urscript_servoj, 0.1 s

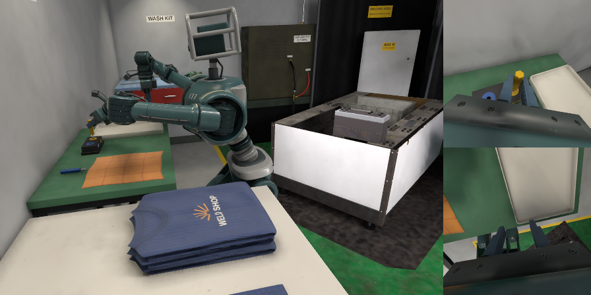R joints 113 64 -77 128 -60 110 -109, 299 -242 149, 0 -2 -100, -1 -100 2, 50. L joints 101 5 -97 92 -134 58 -104, 545 -150 103, 73 -42 -54, -50 -86 0, 17. Torso joints 261. Base. Camera 228 1164 455, -17 -91 -36, -98 20 -4
servoj([1.9748, 1.1083, -1.3485, 2.2348, -1.0469, 1.9149, -1.8975]) # right
rq_move(138) # right
servoj([1.7689, 0.0824, -1.6895, 1.6098, -2.3354, 1.0176, -1.8229]) # left
rq_move(215) # left
set_torso([0.261])
set_base([0.000, 0.000, 0.0000])

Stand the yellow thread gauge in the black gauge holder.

servoj([1.7601, 0.0820, -1.6955, 1.6116, -2.3489, 1.0152, -1.8146]) # left
rq_move(254) # left
